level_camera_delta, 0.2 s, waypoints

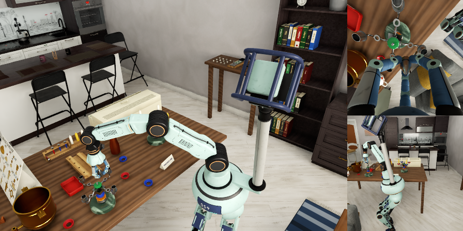R -453 958 1012, 0 100 0, 77 1 -64, 19, tips 0 -16 146, 16 9 146, -16 9 146. Base. Camera 1230, -3 52 85, 100 6 0

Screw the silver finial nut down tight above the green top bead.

R492506502501500500485t499510496i481493490m518492491 B501500500
